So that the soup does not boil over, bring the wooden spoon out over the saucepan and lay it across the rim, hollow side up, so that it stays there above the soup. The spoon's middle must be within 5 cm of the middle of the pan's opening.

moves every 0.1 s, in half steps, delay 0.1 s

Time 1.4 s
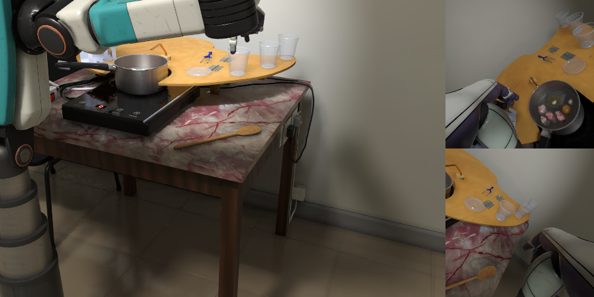C527 R514579564500600500538500593065t515490622i516603619m507537587r491531579l481532571e502535459 L411572621500600500463500407093t515510622i521397619m504395623r487394619l472398598e334570610

Re510554510 L498498499
Re507538507
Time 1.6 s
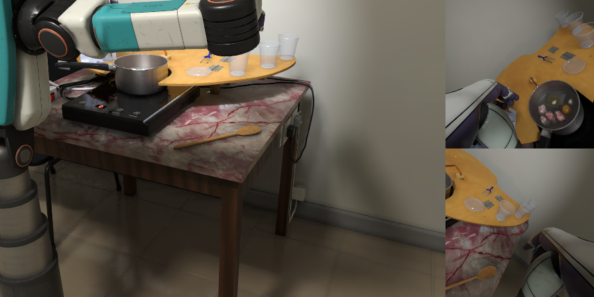C527 R514579564500600500538500593065t515490622i516603619m507537587r491531578l481532571e503543460 L411572621500600500463500407093t515510622i521397619m504395623r487394619l472398598e334570610

R498500499e505528506
Re505518506
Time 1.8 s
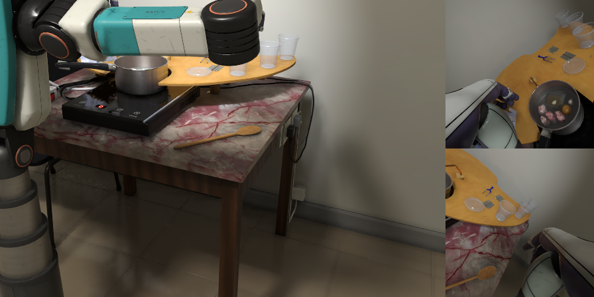C527 R514579564500600500538500593065t515490622i516603619m507537587r491531578l481532571e504547460 L411572621500600500462500407093t515510622i521397619m504395623r487394619l472398598e334570610

hold
Re503506502
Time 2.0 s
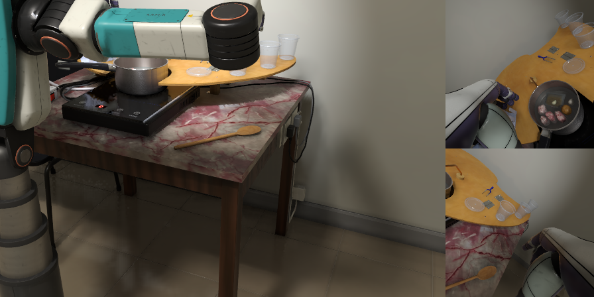C527 R514579564500600500538500593065t515490622i516603619m507537587r491531578l481532571e504549461 L411572621500600500463500407093t515510622i521397619m504395623r487394619l472398598e334570610

hold
hold
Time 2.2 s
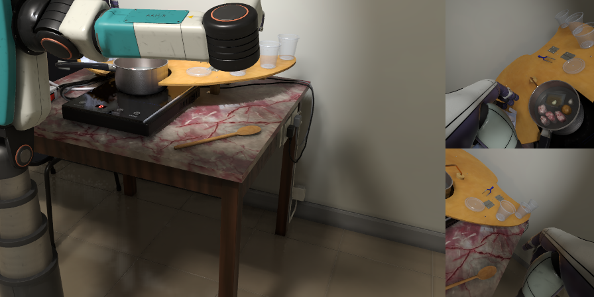C527 R514579564500600500538500593065t515490622i516603619m507537587r491531578l481532571e504550461 L411572621500600500463500407093t515510622i521397619m504395623r487394619l472398598e334570610

Re502504501
hold
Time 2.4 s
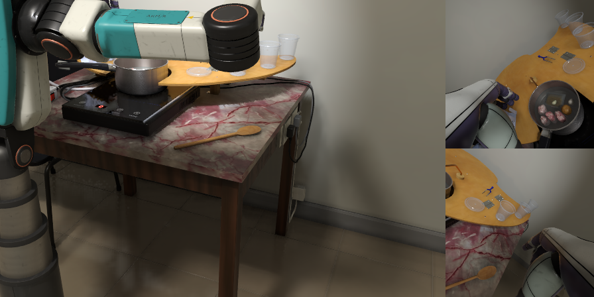C527 R514579564500600500538500593065t515490622i516603619m507537587r491531578l481532571e504550461 L411572621500600500463500407093t515510622i521397619m504395623r487394619l472398598e334570610

hold
hold
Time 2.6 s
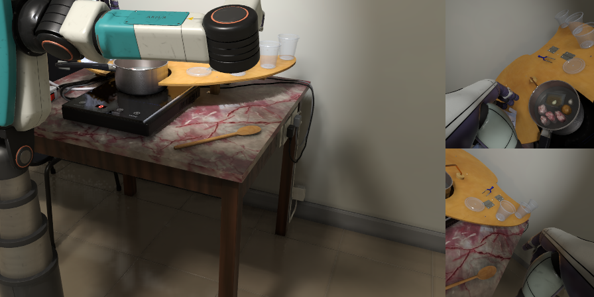C527 R514579564500600500538500593065t515490622i516603619m507537587r491531578l481532571e504550461 L411572621500600500463500407093t515510622i521397619m504395623r487394619l472398598e334570610

Re502500501
Re502502501
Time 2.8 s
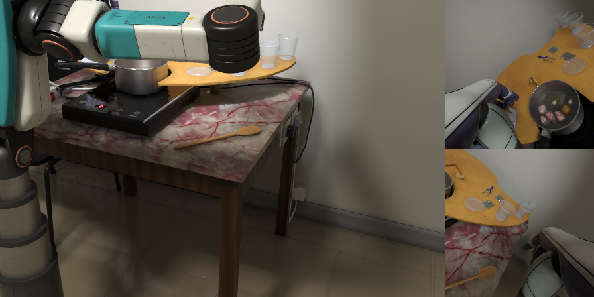C527 R514579564500600500538500593065t515490622i516603619m507537587r491531578l481532571e504550461 L411572621500600500463500407093t515510622i521397619m504395623r487394619l472398598e334570610

hold
Re503500500
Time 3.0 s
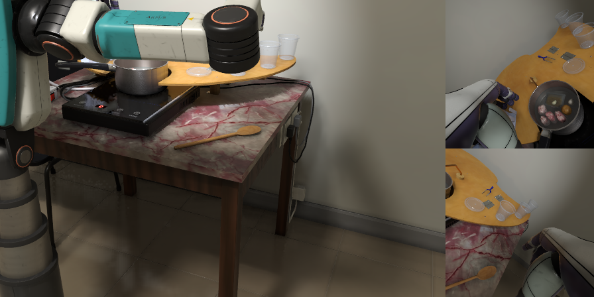C527 R514579564500600500538500593065t515490622i516603619m507537587r491531578l481532571e504551461 L411572621500600500463500407093t515510622i521397619m504395623r487394619l472398598e334570610

Re503500500
Re502502501
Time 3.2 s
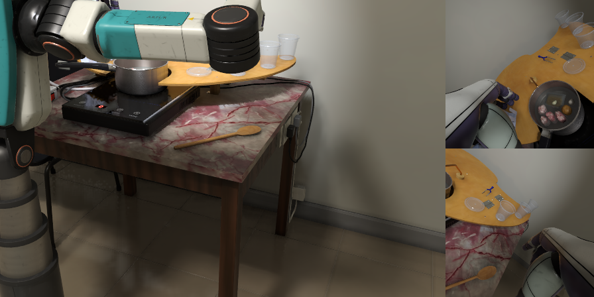C527 R514579564500600500538500593065t515490622i516603619m507537587r491531578l481532571e504551462 L411572621500600500463500407093t515510622i521397619m504395623r487394619l472398598e334570610

R500498497
hold
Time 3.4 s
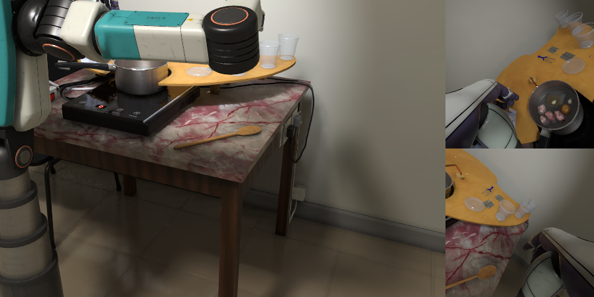C527 R514579563500600500538500593065t515490622i516603619m507537587r491531578l481532571e504551461 L411572620500600500462500407093t515510622i521397619m504395623r487394619l472398598e334570610

R499500504
hold
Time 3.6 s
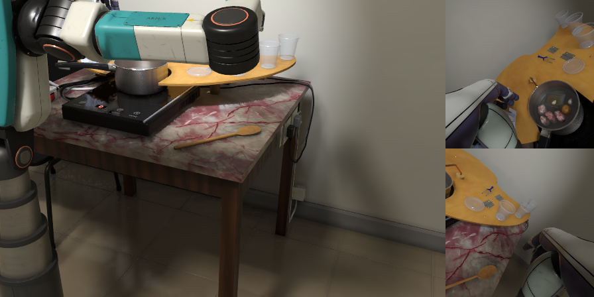C527 R514579564500600500538500593065t515490622i516603619m507537587r491531578l481532571e504551461 L411572621500600500462500407093t515510622i521397619m504395623r487394619l472398598e334570610

hold
hold
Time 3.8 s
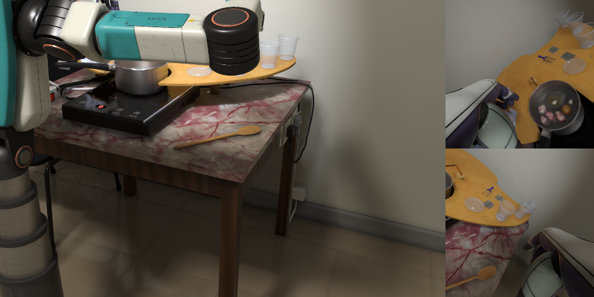C527 R514579564500600500538500593065t515490622i516603619m507537587r491531578l481532571e505552462 L411572621500600500463500407093t515510622i521397619m504395623r487394619l472398598e334570610

R498514499500506500500t500501500e499496494 Le494490498
R494530501500512500500t500504500i499496501e501498496 L497500498
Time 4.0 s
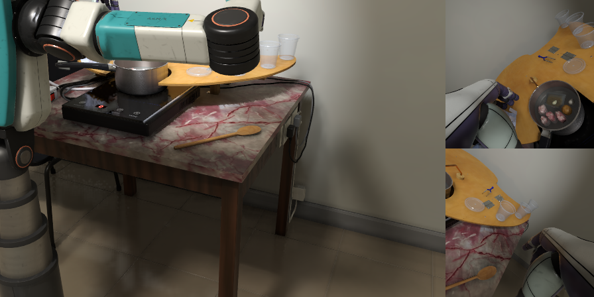C527 R514580564500600500538500592065t515490622i516603619m507537587r491531578l481532571e505552462 L411572621500600500463500407093t515510622i521397619m504395623r487394619l472398598e334570610

R493536503500522500500t500508500i499493502e500504503 L496498499e486486502
R495542504500532500500t500510500i500491502e505512511 L494500501e483484500
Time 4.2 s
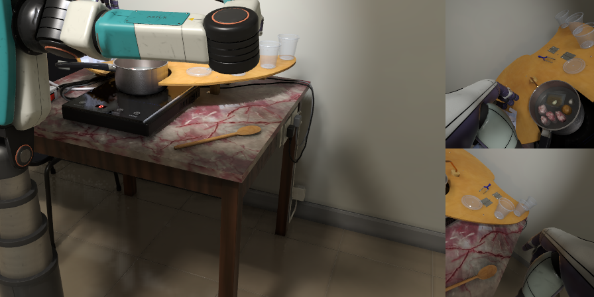C527 R513583565500600500544500590061t515493622i515601619m507537587r491531578l481532571e504551461 L411572621500600500462500407093t515510622i521397619m504395623r487394619l472398598e333569610

R495536507500538500500t500510499i500492502e504510515 L494498501e485482504
R495530504500538500500t500510495i500493500e505510521 L494498501e486486502
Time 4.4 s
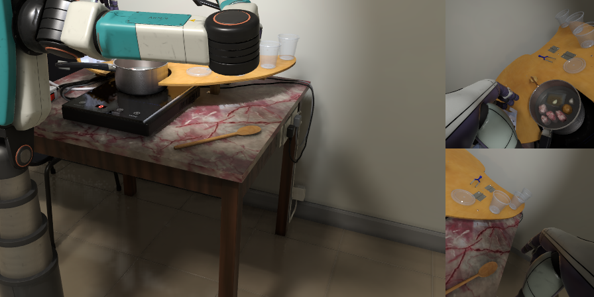C527 R513588565500600500555500583051t515499622i515595621m507537587r491531578l481532571e505552462 L410572621500600500462500407093t515510622i521397619m504395623r487394619l472398598e331567610

R493530503500538500500t500511488i500491493e506508523 L492498501e483488503
R495532504501538498500t500510487i500490488e506502526 L490502503e483486503
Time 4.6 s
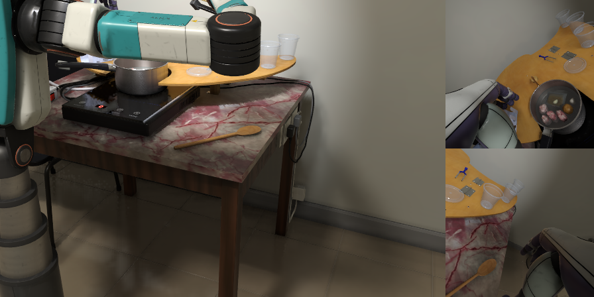C527 R512591566499600500567500575042t515506619i515590621m507537587r491531578l481532571e505553464 L410572621500600500463500407093t515510622i521397619m504395623r487394619l472398598e330565610

R495530504501538498500t501509489i501490485e506476529 L489498505e479486502
R495532504498538499500t501509493i501490490 L489498505e480486501
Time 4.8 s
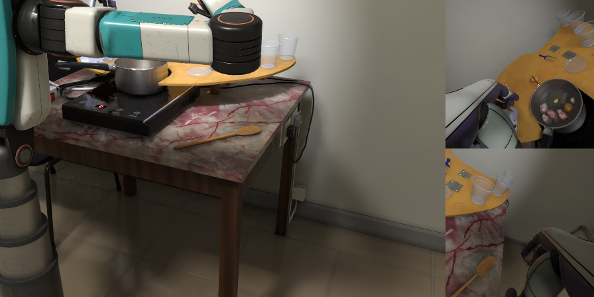C527 R512595566500600501576500565032t515513610i515583613m507537587r491531578l481532571e506554467 L409572622500600500463500407093t515510622i521397619m504395623r487394619l472398598e328564611

R496540502498546499500t502510496i502490495 L489498502e480486501
R496540502498548499500t501510498i501490499 L487500505e478486499
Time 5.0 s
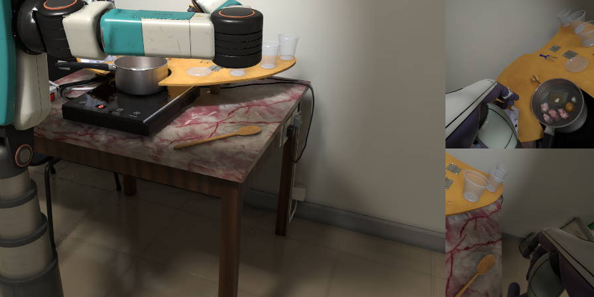C527 R511598567500600500583500555022t516519606i516577606m507537587r491531578l481532571e507552470 L408572622500600500462500407093t515510622i521397619m504395623r487394619l472398598e326562611

R495534504500540500500t501504499i501494500 L487500505e477486498
R493532503500538500500t500502499i500495499 L485498504e477486498
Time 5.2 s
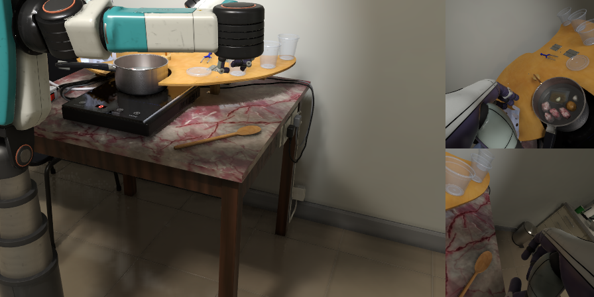C527 R511602567500600500592500540013t517525605i517571606m507536587r491531578l481532571e508550475 L406572623500600500462500407093t515510622i521397619m504395623r487394619l472398598e324561611

R495532504500538500500t500501499 L484498506e477488498
R494532505500538500500t500502500i500498500 L483500507e475488497
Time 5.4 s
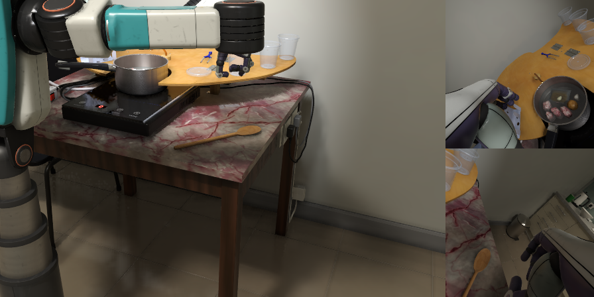C527 R510605568500600500596500526012t517525604i517568605m507536587r491531578l481532571e508549480 L404572623500600500462500407093t515510622i521397619m504395623r487394619l472398598e321559610

R495532504500538500500t500501500 L481498506e478486497
R495530504500538500500t500502499i501496499m500499498r500500498l501500499 L481498506e473486496
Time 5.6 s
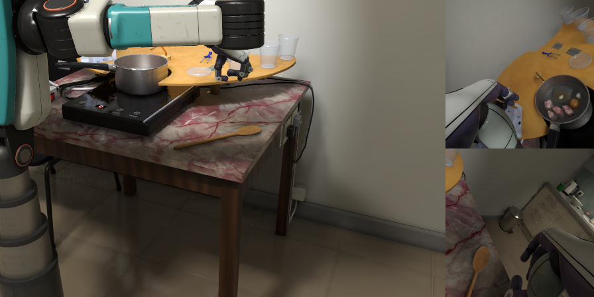C527 R509609568500600501599500512010t517527604i518567605m507536587r491531578l481532571e509549485 L403572624500600500462500407093t515510622i521397619m504395623r487394619l472398598e318558610

R495530504499538502500t500501500i500499500m499500500r500500499l501500500 L481500506e472484495
R494530505500536500500t500501500 L480498508e475488494
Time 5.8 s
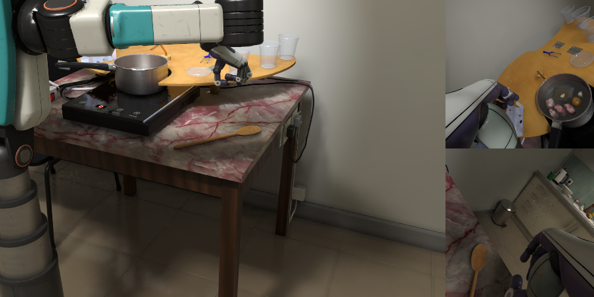C527 R509612569500600500600500497008t517528603i518565605m507536586r491531578l481532570e509549490 L401572625500600500462500407093t515510622i521397619m504395623r487394619l472398598e316556610

R495532504498536499500 L481500506e479496495
R495532504500538500500i500501500 L484498506
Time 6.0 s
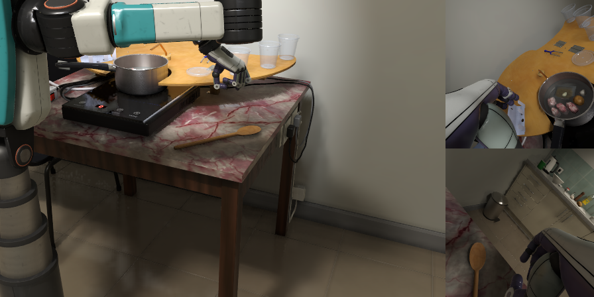C527 R508616569500600500599500484008t517528604i518566605m506536587r491531578l482532571e508549496 L398572626500600500463500407093t515510622i521397619m504395623r487394619l472398598e313555609

R494530505500538500500 L484500506
R495530504500538500500 L484498506
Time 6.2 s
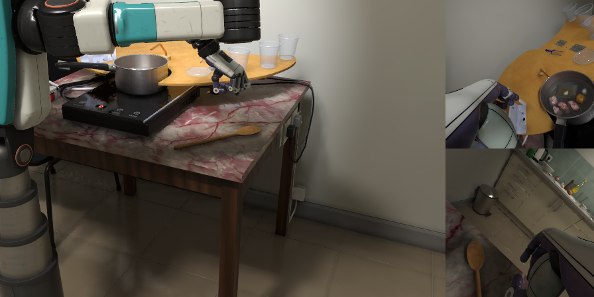C527 R508620570500600500595500469008t517528604i518566605m506536587r491531578l482532571e508550501 L397572626500600500463500407093t515510622i521397619m504395623r487394619l472398598e311555609

R495532504500538500500 L487498505
R495532504500536500500e491510540 L488500504
